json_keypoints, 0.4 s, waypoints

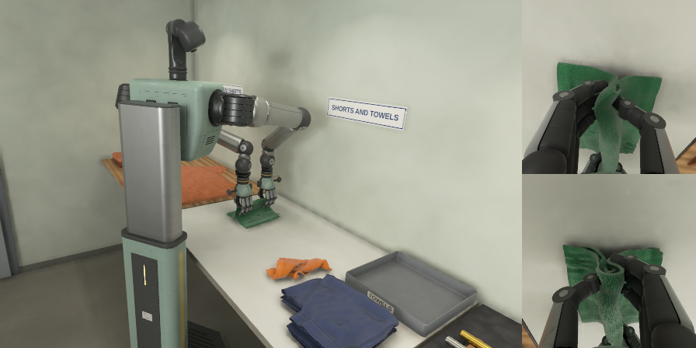R 530 -191 55, 0 -1 -100, -46 -89 1, 9, tips 0 -11 143, 23 11 145, 0 15 146, -23 10 145. L 386 -123 53, 1 0 -100, 47 88 0, 9, tips 0 12 143, 23 -10 145, 0 -15 147, -23 -10 146. Base. Camera -1009 -755 722, 89 35 -30, 37 -93 5
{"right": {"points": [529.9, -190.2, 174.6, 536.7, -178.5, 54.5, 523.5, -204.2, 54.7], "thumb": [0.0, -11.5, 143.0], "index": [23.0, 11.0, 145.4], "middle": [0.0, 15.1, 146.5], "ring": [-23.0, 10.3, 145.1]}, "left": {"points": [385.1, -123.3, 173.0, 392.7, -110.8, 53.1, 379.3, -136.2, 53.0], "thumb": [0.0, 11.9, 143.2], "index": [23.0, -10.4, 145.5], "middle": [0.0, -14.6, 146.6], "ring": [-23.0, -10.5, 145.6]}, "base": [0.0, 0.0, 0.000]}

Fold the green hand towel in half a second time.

{"right": {"points": [529.9, -190.6, 202.4, 534.6, -182.8, 82.3, 525.5, -200.6, 82.5], "thumb": [0.0, -2.0, 139.0], "index": [23.0, 7.6, 144.4], "middle": [0.0, 6.8, 143.9], "ring": [-23.0, 7.1, 144.0]}, "left": {"points": [385.5, -123.2, 200.6, 391.1, -114.4, 80.6, 381.7, -132.1, 80.6], "thumb": [0.0, 1.9, 139.2], "index": [23.0, -6.2, 143.8], "middle": [0.0, -6.1, 143.8], "ring": [-23.0, -5.9, 143.6]}, "base": [0.0, 0.1, 0.000]}
